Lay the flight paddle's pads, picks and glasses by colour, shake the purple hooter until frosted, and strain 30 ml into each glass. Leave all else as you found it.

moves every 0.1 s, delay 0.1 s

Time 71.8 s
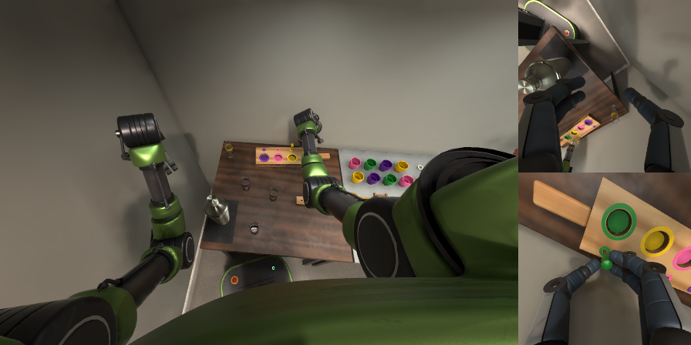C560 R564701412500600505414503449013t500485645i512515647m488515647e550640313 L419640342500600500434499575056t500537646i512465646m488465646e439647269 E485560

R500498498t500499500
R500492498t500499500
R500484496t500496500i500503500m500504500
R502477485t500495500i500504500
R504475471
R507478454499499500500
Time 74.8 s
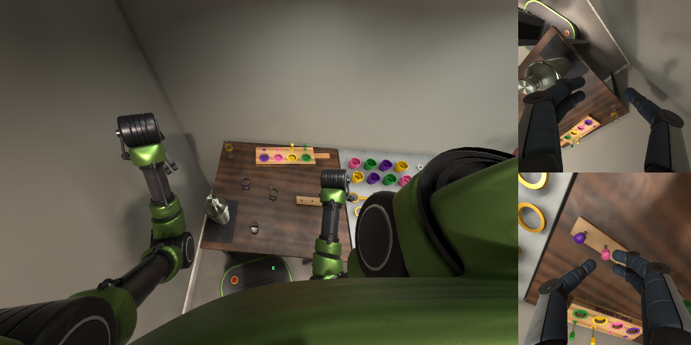C559 R577696336500600500419500442023t500479646i512519647m488519647e547653241 L419641343500600500434499575056t500537646i512465646m488465646e439647270 E485560

R500519498
R500512499500500500500
R500506499
hold
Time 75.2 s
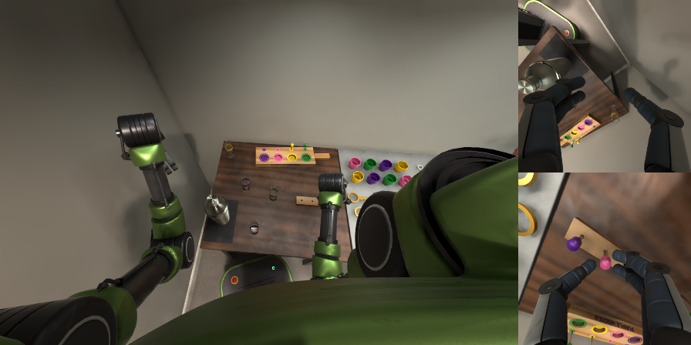C559 R577702335500600500419500442023t500479646i512519647m488519647e547653240 L419641343500600500434499575056t500537646i512465646m488465646e439647270 E485560

Rt500504500i500496500m500494500
Rt500505500i500495500
Rt500505500i500495500m500494499
Rt500505500i500495500m500493499
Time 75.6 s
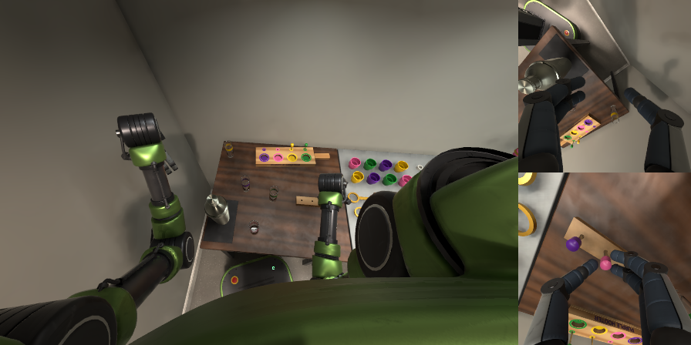C559 R577702336500600500419500442015t500483646i512516647m488514647e547653240 L419641343500600500434499575056t500537646i512465646m488465646e439647270 E485560

Rt500505500i500495500m500494500
Rt500505500i500495500m500495500
Rt500501500i500499500m500499500
Rt500504498i500497498m500498498
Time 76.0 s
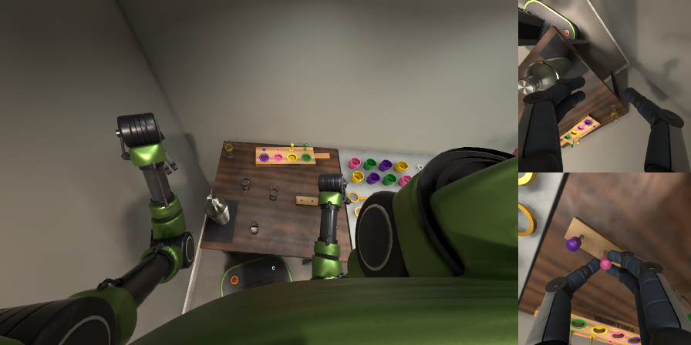C559 R577702336500600500419500442007t500487646i512512647m488510647e547653240 L419641343500600500434499575056t500537646i512465646m488465646e439647270 E485560

R500499499t500506497i500495498m500496498
R500493499i500495498
R500487499i500494498m500496499
R500479500
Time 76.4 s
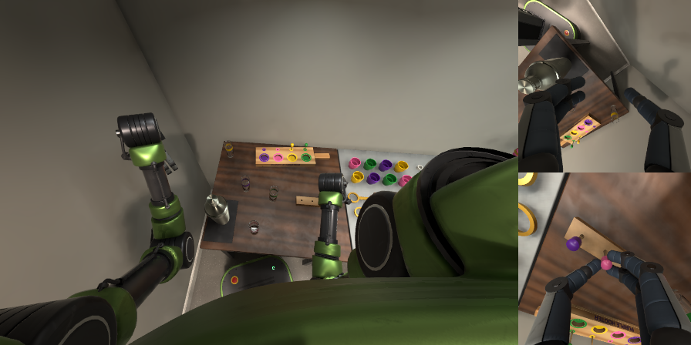C559 R577701335500600500419500442006t500488645i512512647m488509646e547653240 L419641343500600500434499575056t500537646i512465646m488465646e439647270 E485560

R498476503
R490477515
R481480529
R472485543
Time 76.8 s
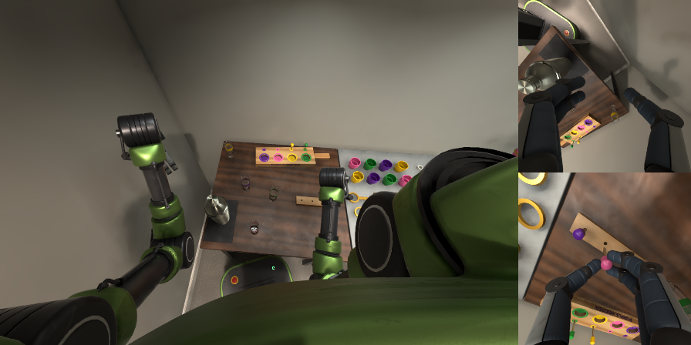C559 R575694338500600500419500442005t500488645i512512647m488509646e548654243 L419640343500600500434499575056t500537646i512465646m488465646e439647270 E485560

R466489551
R463491555
R462492556
R462493556
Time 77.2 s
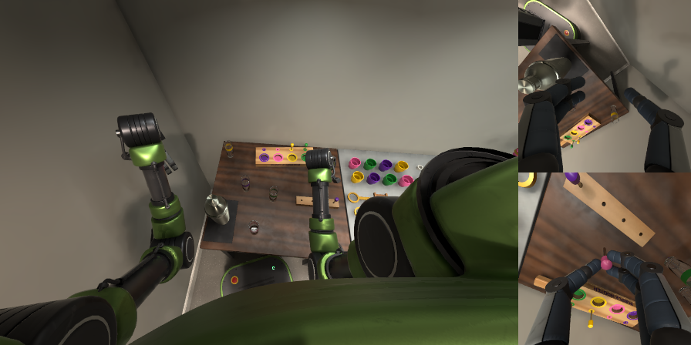C559 R564690355500600500419500442005t500488645i512512647m488509646e551656258 L419641343500600500434499575056t500537646i512465646m488465646e439647270 E485560

R462494556
R463496557
R462496557
R462497557
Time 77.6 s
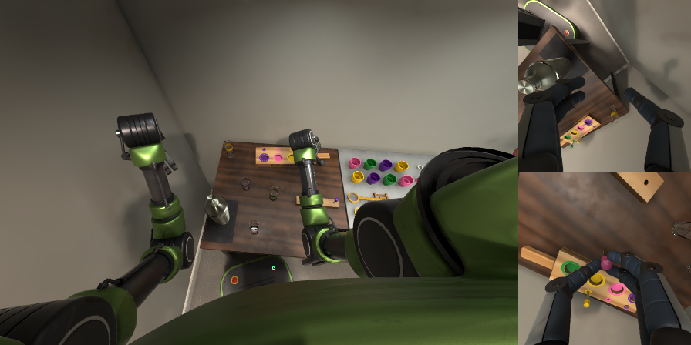C559 R552689374500600500419500442005t500488645i512512647m488509646e549654278 L419640342500600500434499575056t500537646i512465646m488465646e439647270 E485560

R462498556
R463499556
R463501556
R464502555
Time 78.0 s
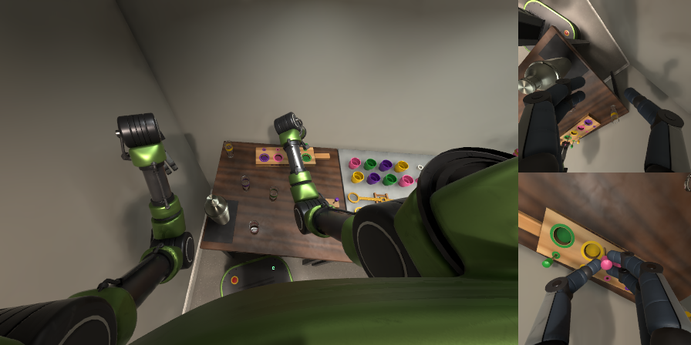C559 R539689393500600499419500442005t500488645i512512647m488509646e543648297 L419641342500600500434499575056t500537646i512465646m488465646e439647270 E485560

R466504552
R472505541
R480506529
R489504515
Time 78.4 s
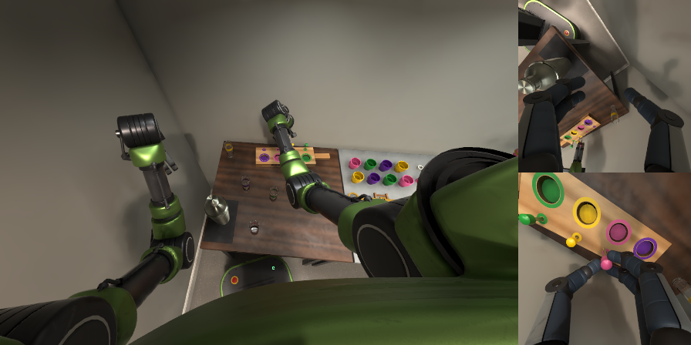C560 R529690408500600499419500442005t500488645i512512647m488509646e537638314 L419641342500600500434499575056t500537646i512465646m488465646e439647269 E485560

hold
hold
hold
hold
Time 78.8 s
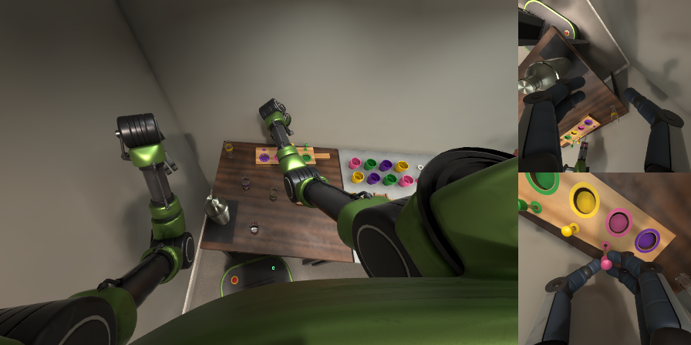C560 R526691412500600500419500442005t500488645i512512647m488509646e535635318 L419640342500600500434499575056t500537646i512465646m488465646e439647269 E485560

hold
R499505499
R499509498
R499512498
R499512498
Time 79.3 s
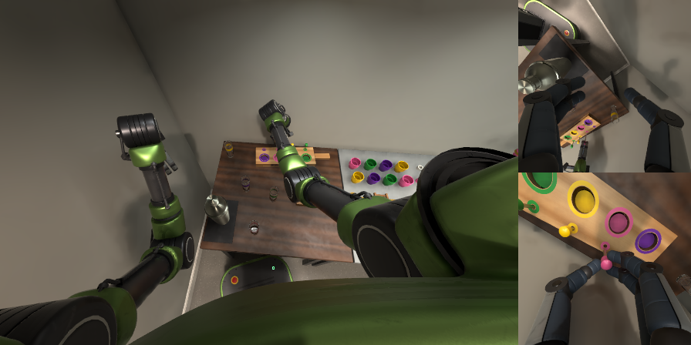C560 R526693412500600500419500442005t500488645i512512647m488509646e535635318 L419641342500600500434499575056t500537646i512465646m488465646e439647269 E485560

R499510498
R500508498
R500504499
hold
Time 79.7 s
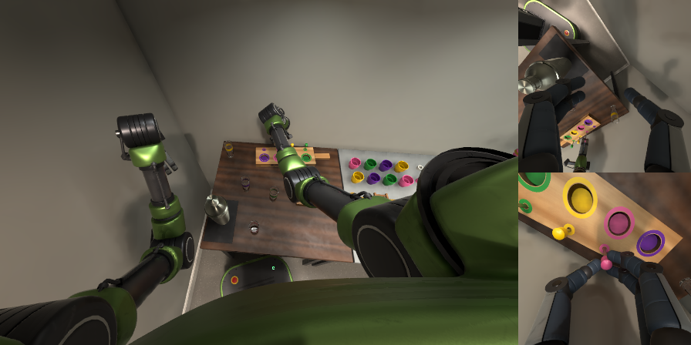C560 R526697412500600500419500442005t500488645i512512647m488509646e535635318 L419640342500600500434499575056t500537646i512465646m488465646e439647269 E485560

hold
hold
R500503499
R500506499
R500509499
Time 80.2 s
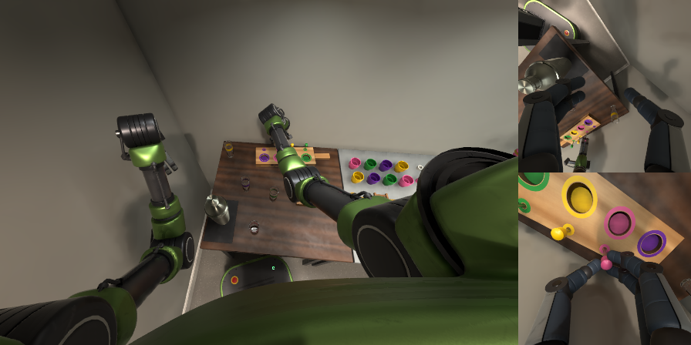C560 R526698412500600500419500442005t500488645i512512647m488509646e535635318 L419640342500600500434499575056t500537646i512465646m488465646e439647269 E485560

R500509499t500503499i500495498m500497499
Rt500501500i500498500m500499500
Rt500499500i500501500m500501500
Rt500498500i500502500m500502500
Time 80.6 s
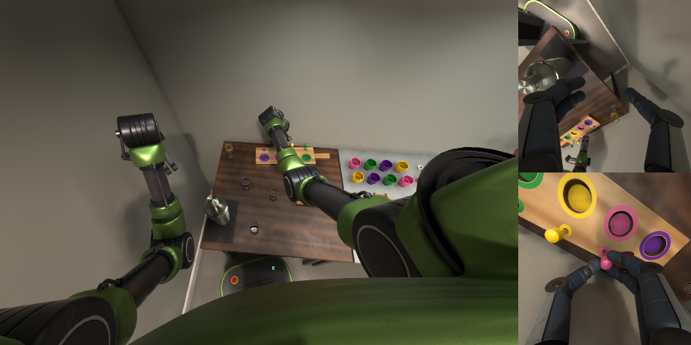C560 R526701412500600500419500442006t500487645i512513647m488509647e535634318 L419641342500600500434499575056t500537646i512465646m488465646e439647269 E485560

R501500498t500497500i500504500m500504500
hold
hold
R500499499i500500499m500504500
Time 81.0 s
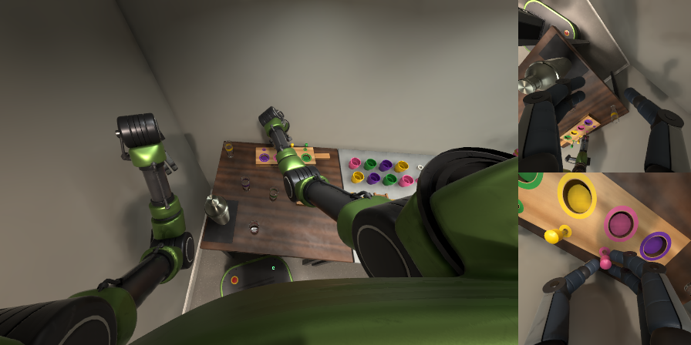C560 R526701412500600500419500442013t500484645i512516647m488512647e535634318 L419640342500600500434499575056t500537646i512465646m488465646e439647269 E485560

R500498499m500503500
R500491499
R501484497t500496500i500503500m500505500
R508478488i500504500
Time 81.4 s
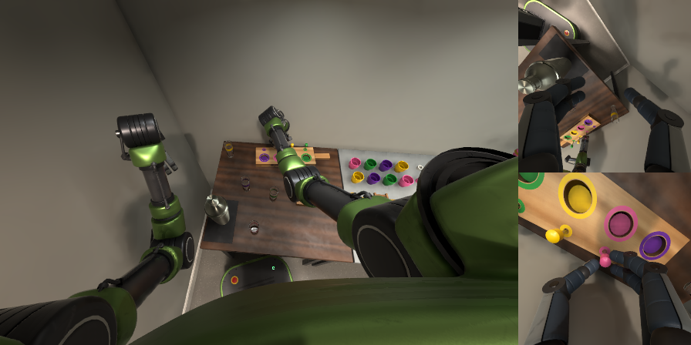C560 R526700412500600500419500442014t500484646i512516646m488515647e535634318 L419641342500600500434499575056t500537646i512465646m488465646e439647269 E485560

R518476477t500496500
R529479464
R536484454
R541489448
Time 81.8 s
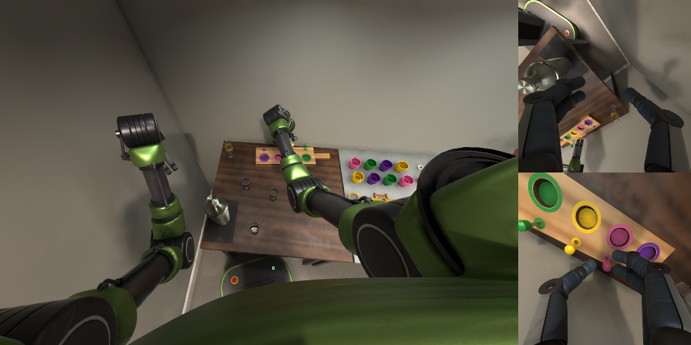C560 R532693404500600500419500442023t500479646i512519646m488519647e538640311 L419641342500600500434500575056t500537646i512465646m488465646e439647269 E485560

R542491446
R543492446
R542494446
R542495446
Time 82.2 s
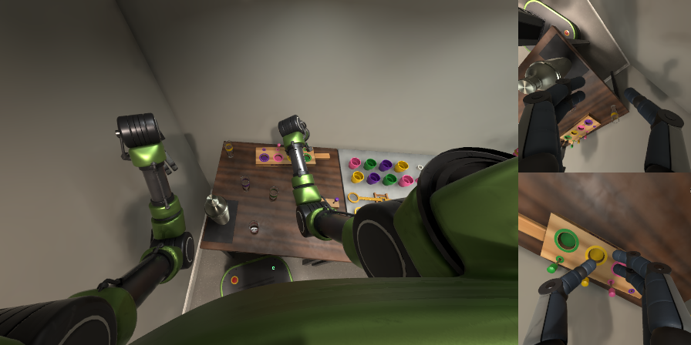C559 R546690387500600501419500442023t500479646i512519646m488519647e545649295 L419640342500600500434500575056t500537646i512465646m488465646e439647270 E485560

R543495446
R543496446
R543497446
R542498446
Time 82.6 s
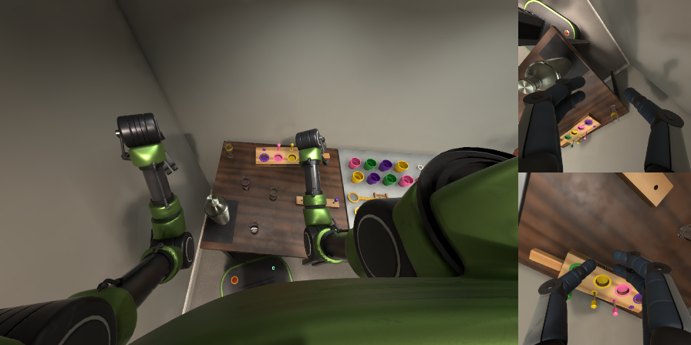C559 R560689370500600500419500442023t500479646i512519646m488519647e550654278 L419640342500600500434500575056t500537646i512465646m488465646e439647270 E485560

R542498446
R542499446
R542500446
R541502447
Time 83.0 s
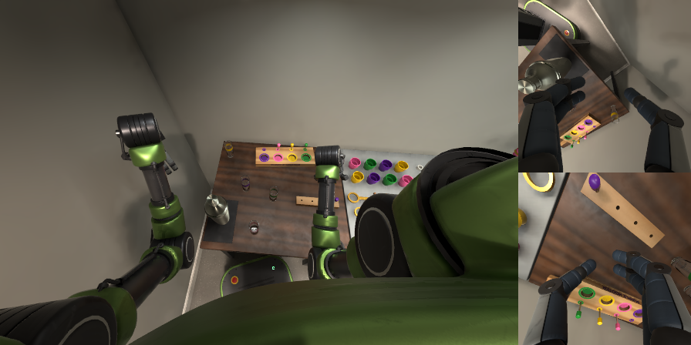C559 R574688352500600500419500442023t500479646i512519646m488519647e551656261 L419640342500600500434500575056t500537646i512465646m488465646e439647270 E485560

R539504450
R531506460
R522506471
R512505484
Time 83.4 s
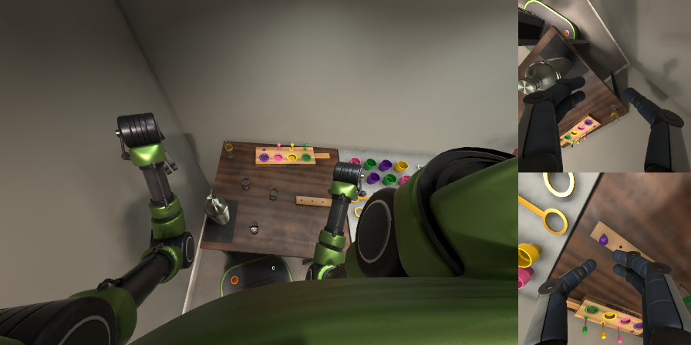C559 R587690338500600500419500442023t500479646i512519646m488519647e547655248 L419640343500600500434499575056t500537646i512465646m488465646e439647270 E485560

hold
R502501497500500500500
R500500498
hold
hold
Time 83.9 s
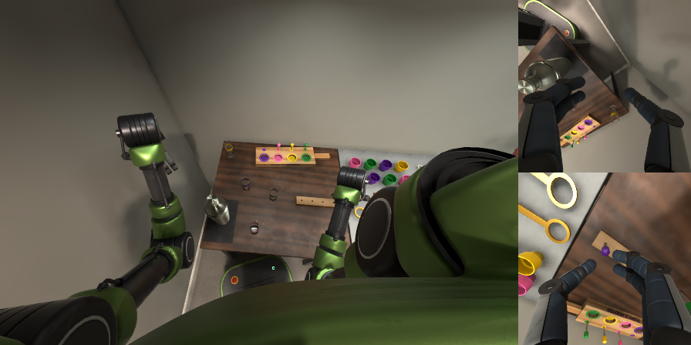C559 R589691335500600500419500442023t500479646i512519646m488519647e545654245 L419641343500600500434499575056t500537646i512465646m488465646e439647270 E485560

R500506499
R500513499
R500520498
R500523498
R500523498
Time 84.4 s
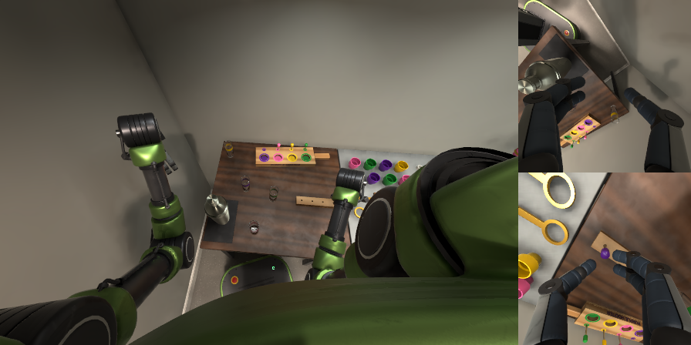C559 R589694335500600500419500442023t500479646i512519646m488519647e545654245 L419641343500600500434499575056t500537646i512465646m488465646e439647270 E485560

R500519499
R500512499
hold
hold
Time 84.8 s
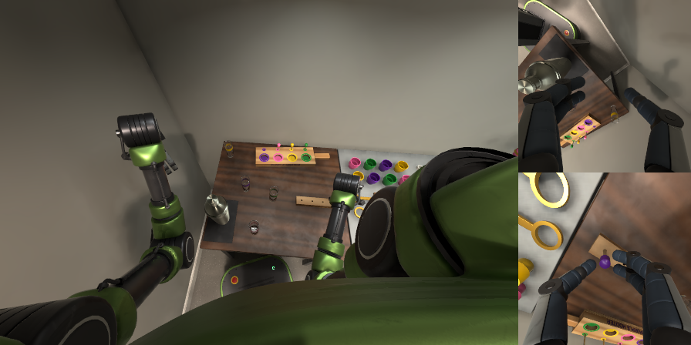C559 R589701334500600500419500442023t500479646i512519646m488519647e544654244 L419641343500600500434499575056t500537646i512465646m488465646e439647270 E485560

Rt500504500i500496500m500495500
Rt500505500
Rt500505500i500496500m500495500
Rt500505500i500496500m500494500
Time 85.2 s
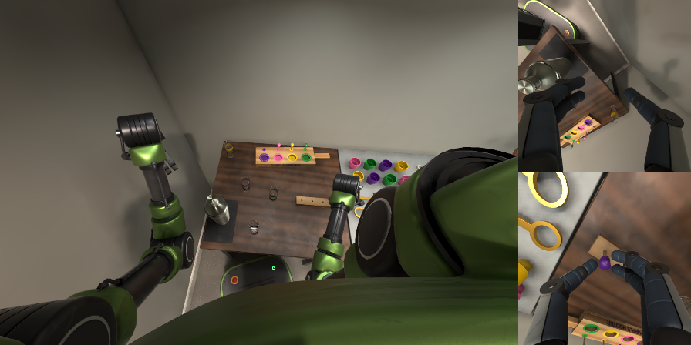C559 R589702334500600500419500442017t500482646i512517646m488516647e544654244 L419641343500600500434499575056t500537646i512465646m488465646e439647270 E485560

Rt500505500i500496500m500495500
Rt500505500i500496500m500494500
Rt500503500i500495500m500494500
Rt500502499i500499500m500498499
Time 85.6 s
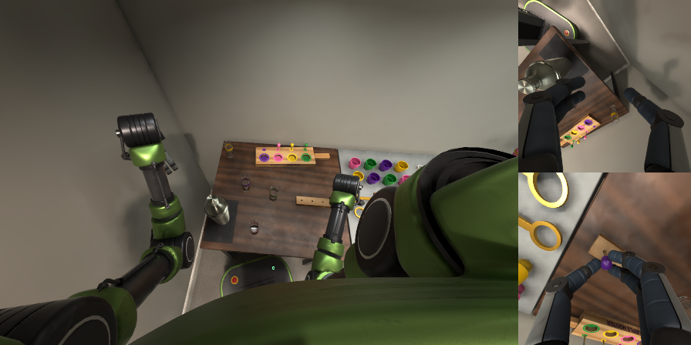C559 R589702334500600500419500442008t500487646i512513647m488511647e544654244 L419641343500600500434499575056t500537646i512465646m488465646e439647270 E485560

Rt500506497i500497498m500497498
Ri500497498
R500499499t500507497i500495498m500495498
R500493499t500506498
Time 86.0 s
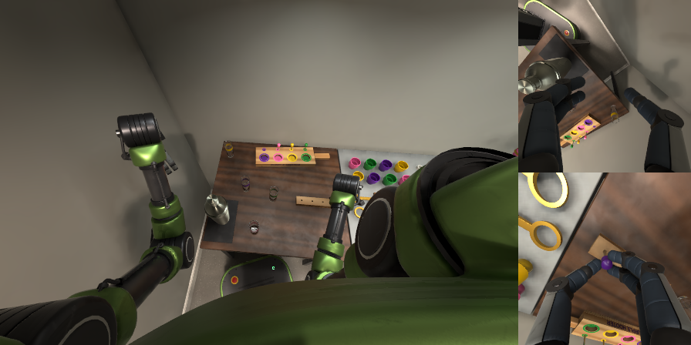C559 R589702334500600500419500442006t500488645i512513646m488510647e544654244 L419641343500600500434499575056t500537646i512465646m488465646e439647270 E485560

R500485500
R498478501i500494498
R494474505
R482477517
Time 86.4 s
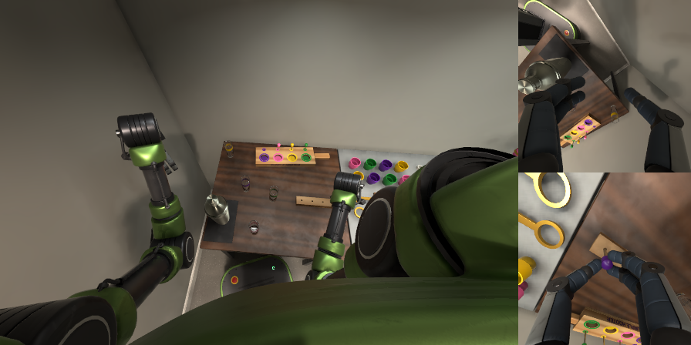C559 R589698335500600500419500442005t500489645i512513646m488509646e544654244 L419641343500600500434499575056t500537646i512465646m488465646e439647270 E485560

R469481530
R457487540499500500500
R451490546
R448492549
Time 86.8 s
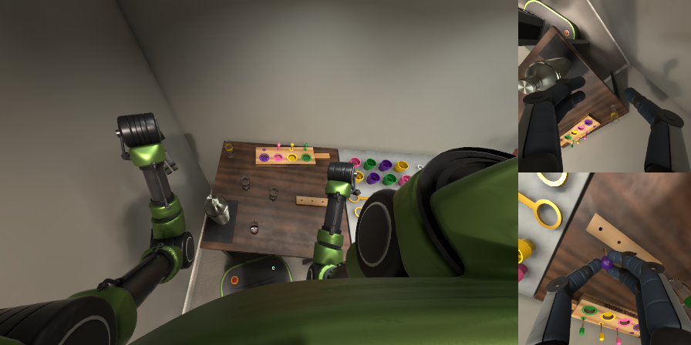C559 R580692343500600500419500442005t500489645i512513646m488509646e548655250 L419640343500600500434499575056t500537646i512465646m488465646e439647270 E485560

R447493550
R446494550
R446495550
R446496550
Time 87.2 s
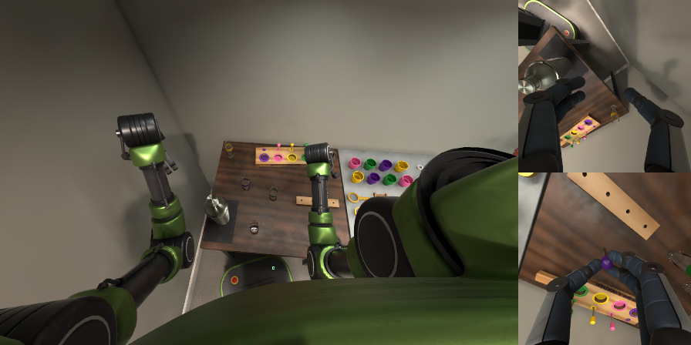C559 R563690359500600499419500442005t500489645i512513646m488509646e551656266 L419641343500600500434499575056t500537646i512465646m488465646e439647270 E485560

R447497550
R446497550
R447498550
R446498549
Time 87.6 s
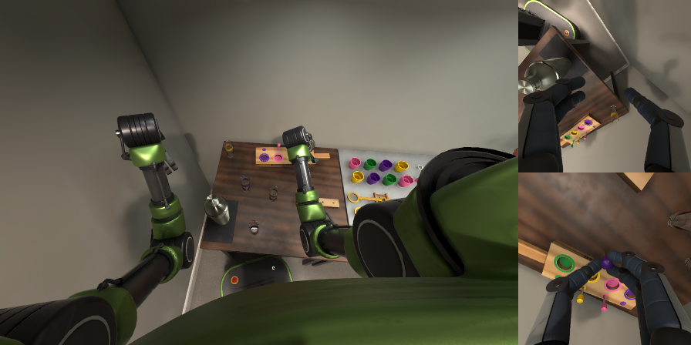C559 R545689376500600499419500442005t500489645i512513646m488509646e547653283 L419641342500600500434499575056t500537646i512465646m488465646e439647270 E485560

R447499549
R447500549
R447501549
R448503548
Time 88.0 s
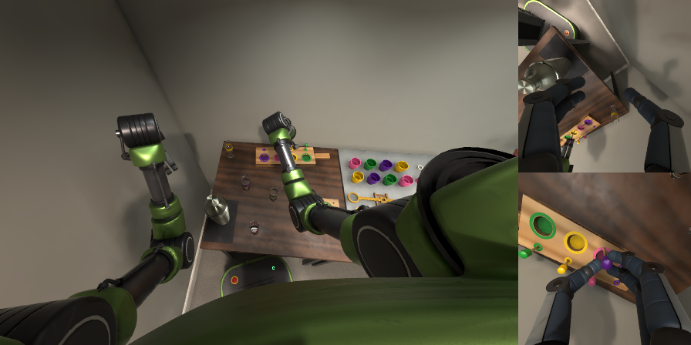C559 R528689393500600499419500442005t500489645i512513646m488509646e539646301 L419641342500600500434499575056t500537646i512465646m488465646e439647270 E485560

R451504546
R461505536
R472505526
R484504513
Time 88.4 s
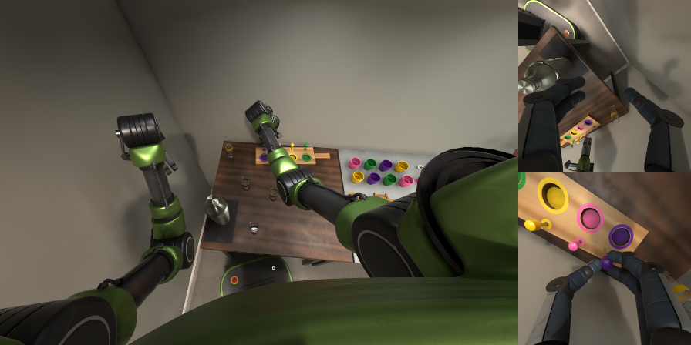C560 R511691408500600499419500442005t500489645i512513646m488509646e529633317 L419641342500600500434499575056t500537646i512465646m488465646e439647269 E485560

hold
R498500500
hold
hold
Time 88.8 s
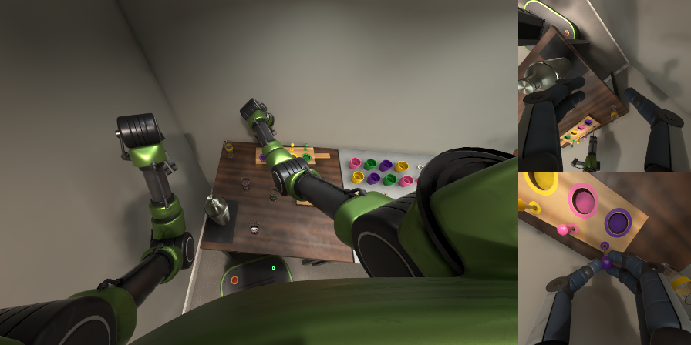C560 R507692411500600499419500442005t500489645i512513646m488509646e526629322 L419640342500600500434499575056t500537646i512465646m488465646e439647269 E485560

R501499499501500500500
hold
R501499499
hold
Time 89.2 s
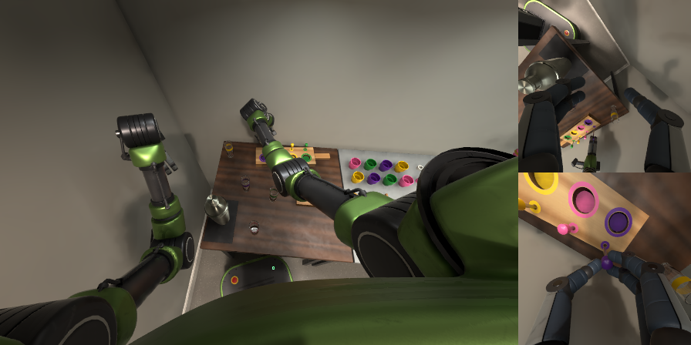C560 R507692412500600500419500442005t500489645i512513646m488509646e526629321 L419641342500600500434500575056t500537646i512465646m488465646e439647269 E485560

R500501498
R500506498
R499510498
R500512498
R500510498
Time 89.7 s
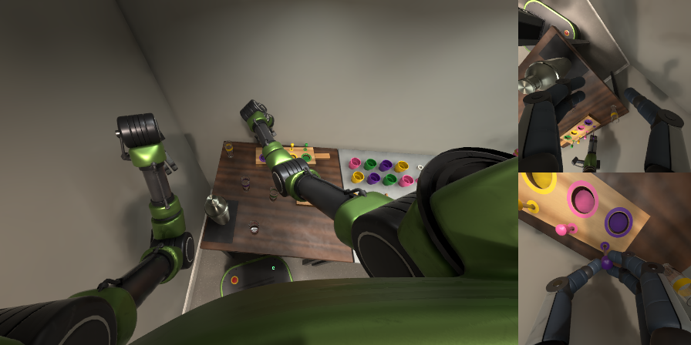C560 R507694412500600500419500442005t500489645i512513646m488509646e526629321 L419640342500600500434499575056t500537646i512465646m488465646e439647269 E485560

R500508498
R500506498
hold
hold
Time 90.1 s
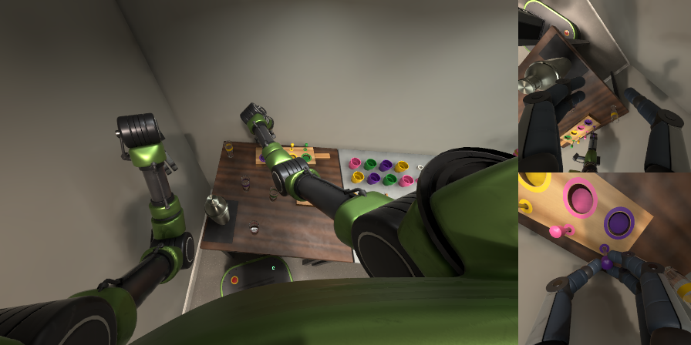C560 R507697411500600500419500442005t500489645i512513646m488509646e526629322 L419641342500600500434499575056t500537646i512465646m488465646e439647269 E485560

hold
R501499499
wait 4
R500498499
hold
hold
hold
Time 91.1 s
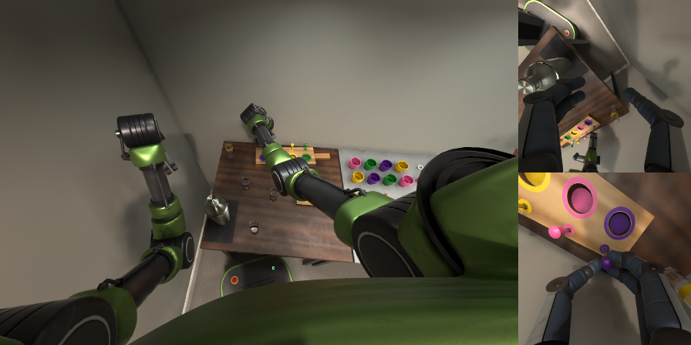C560 R507697411500600500419500442005t500489645i512513646m488509646e526629322 L419641342500600500434499575056t500537646i512465646m488465646e439647269 E485560

R501502498
R501506498
R501509498t500505499i500493498m500497499
R501509499t500503499i500495498m500498499
R500506499t500501500i500498500m500499500
